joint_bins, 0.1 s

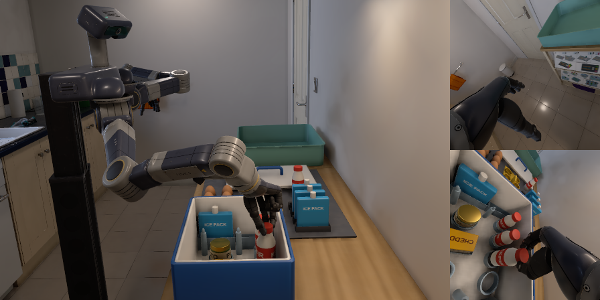R joints 77 71 -49 48 86 -93 -95, 455 -592 175, 22 -15 -96, 57 82 0, 25, tips 15 26 124, 23 67 125, 6 65 125, -10 43 56, -22 42 51. L joints 42 98 80 99 -62 -101 -91, 162 627 273, 0 0 -100, -71 -71 0, 96, tips 15 12 123, 21 -106 124, 4 -106 125, -13 -107 122, -28 -104 102. Torso joints 641. Base. Camera 236 -1447 612, 14 95 -27, 99 -16 -4

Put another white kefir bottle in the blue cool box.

128 128 128 128 128 128 128 28 128 128 128 128 128 128 128 128 128 128 128 128 128 128 128 128 128 128 128 128 128 128 255 128 128 128 128 128 128 128 128 128 128 128 128 128 128 128 128 128 128 128
